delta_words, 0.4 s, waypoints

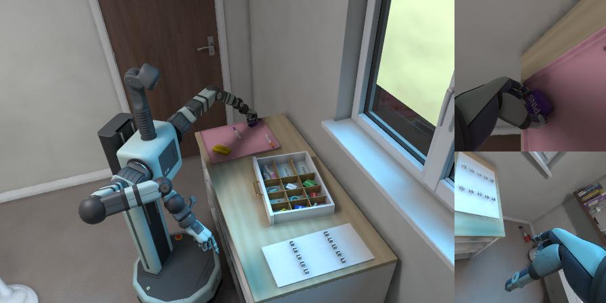R -167 1033 812, 1 100 0, 82 -1 -58, 61, tips 13 -11 103, 12 90 104, 5 37 62, -8 34 55. L 50 1262 1946, 0 100 0, -77 0 -64, 29, tips 13 -10 105, 13 -68 106, 6 -37 60, -8 -33 53. Base. Camera 2025, -5 60 79, 100 9 0

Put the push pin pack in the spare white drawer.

R right 0 tipaway 0 close 1t500500500i500500500m500500500r500501500 L right 1 up 43 near 2 close 15t501488498i501511499m500500497r500500498 B500500500
